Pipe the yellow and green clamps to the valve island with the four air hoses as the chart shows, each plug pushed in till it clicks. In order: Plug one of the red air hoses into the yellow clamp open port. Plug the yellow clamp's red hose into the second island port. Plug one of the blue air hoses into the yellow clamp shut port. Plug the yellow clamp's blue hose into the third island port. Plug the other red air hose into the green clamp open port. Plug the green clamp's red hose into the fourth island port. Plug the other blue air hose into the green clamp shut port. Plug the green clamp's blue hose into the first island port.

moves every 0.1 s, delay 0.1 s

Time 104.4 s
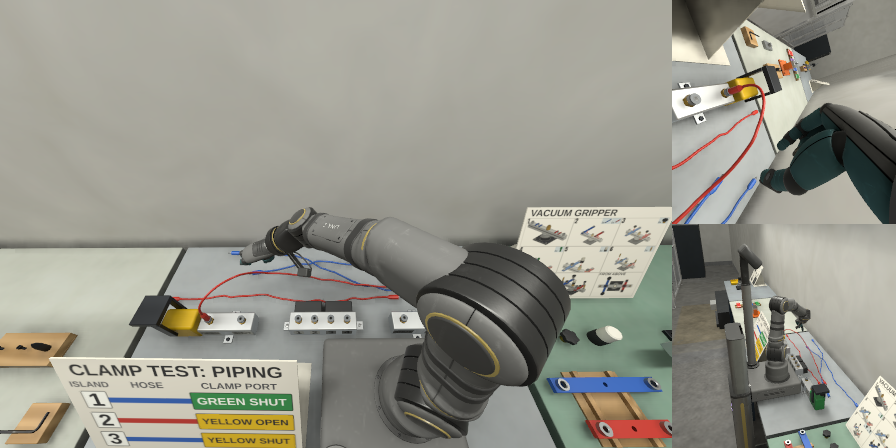C548 R449620328475591534404482478016t512519605i513559605m506536562e530544268

R529503515506524498500
R528503514505525498500
R527503514505525498500
R526503513505525498500
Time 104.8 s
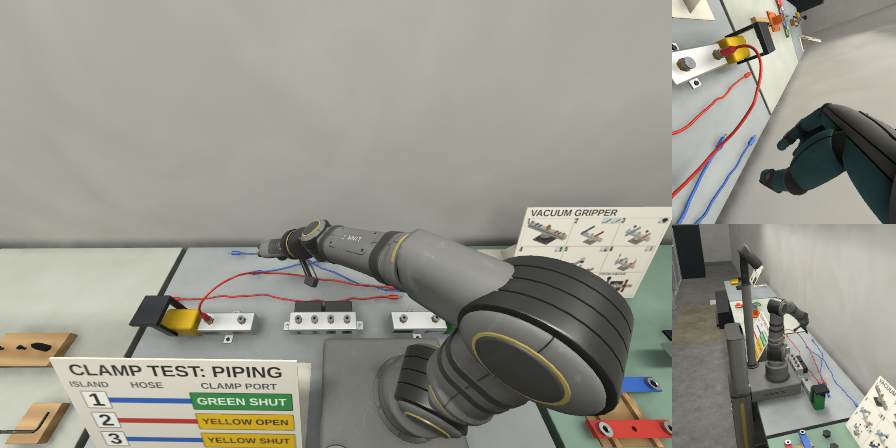C548 R459621334488589545401484504016t512519605i513559605m506536562e538544265

R525502513505524498500e502499487
R525502513504524497500e497499486
R526502513504525497500
R526502512503525497500
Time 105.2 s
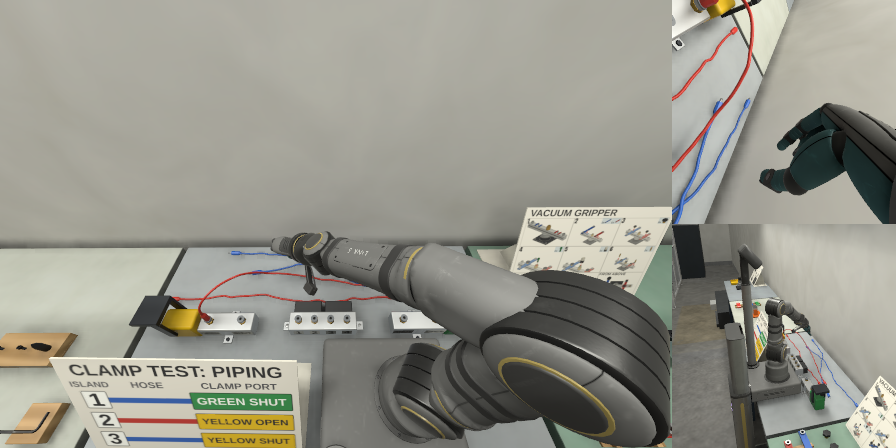C548 R468622338503586551406485531016t512519605i513559605m506536562e540544261

R526502511503525497500
R526501511503525497500
R525501511503524496500
R525501511503524496500
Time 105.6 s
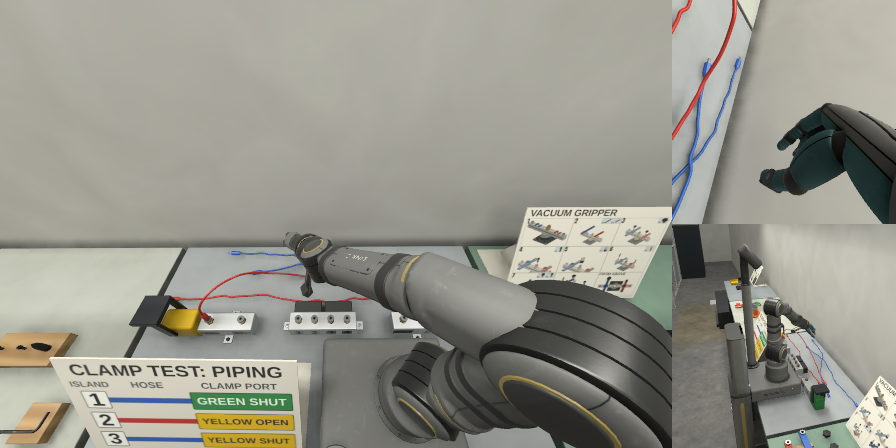C548 R477622342521584550418487556016t512519605i513559605m506536562e539544259

R526500512503525496500
R527500512503525496500
R527500512502525496500
R527499512502524495500
